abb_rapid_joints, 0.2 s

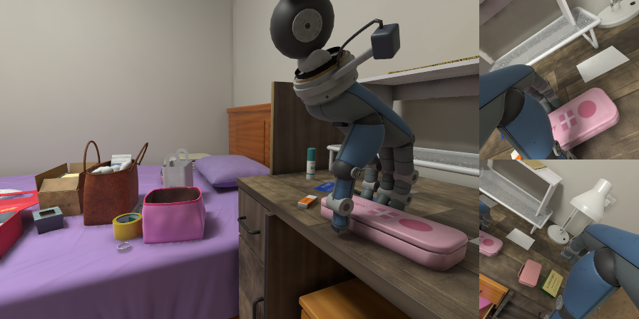R joints 139 2 51 112 86 50 -72, 597 65 1030, 0 0 -100, 100 0 0, 154, tips 26 -17 196, 37 167 199, 7 168 200, -22 168 194. L joints 120 2 -14 99 -33 20 36, 745 402 784, 0 0 -100, -99 -10 0, 108, tips 26 -8 198, 36 -142 199, 7 -142 199, -22 -142 193. Torso joints 246. Camera 403 134 941, 36 92 -18, 93 -36 -1
T_ROB_R: MoveAbsJ [138.6,1.6,51.0,111.9,86.4,50.1,-72.4], vmax, fine, tool0;
T_ROB_R: g_MoveTo 153.6;
T_ROB_R: Set_thumb [26.3,-17.3,196.4];
T_ROB_R: Set_index [37.1,167.0,198.5];
T_ROB_R: Set_middle [7.0,167.8,199.6];
T_ROB_R: Set_ring [-22.1,168.4,193.7];
T_ROB_L: MoveAbsJ [119.8,2.0,-14.1,99.2,-32.7,20.0,35.7], vmax, fine, tool0;
T_ROB_L: g_MoveTo 108.5;
T_ROB_L: Set_thumb [26.0,-7.8,197.7];
T_ROB_L: Set_index [36.5,-142.3,199.3];
T_ROB_L: Set_middle [7.2,-142.1,199.5];
T_ROB_L: Set_ring [-21.8,-142.2,193.5];
Set_torso [246.2];

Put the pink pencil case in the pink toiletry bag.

T_ROB_R: MoveAbsJ [138.5,1.6,51.0,111.8,86.5,50.1,-72.5], vmax, fine, tool0;
T_ROB_L: MoveAbsJ [119.7,1.8,-14.2,99.3,-32.6,20.1,35.7], vmax, fine, tool0;
T_ROB_L: g_MoveTo 106.4;
T_ROB_L: Set_thumb [26.0,-10.8,197.8];
T_ROB_L: Set_index [36.5,-138.8,199.2];
T_ROB_L: Set_middle [7.2,-139.5,199.5];
T_ROB_L: Set_ring [-21.8,-139.8,193.5];
